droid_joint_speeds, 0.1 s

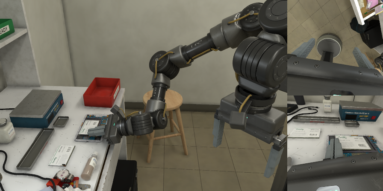R joints 38 52 -86 83 64 -69 -134, 574 -582 30, 62 -73 -28, -67 -68 28, 1. L joints 129 -8 -129 87 -46 41 -172, 528 -6 275, 0 0 -100, 0 -100 0, 110. Torso joints 702. Camera 960 191 656, -56 -67 -49, -76 65 -1

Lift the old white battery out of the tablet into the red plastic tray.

[0.00, -0.03, 0.01, -0.04, -0.03, 0.01, 0.02, 1.00, 0.00, -0.01, 0.00, 0.00, 0.00, 0.00, 0.00, 0.00, 0.000]
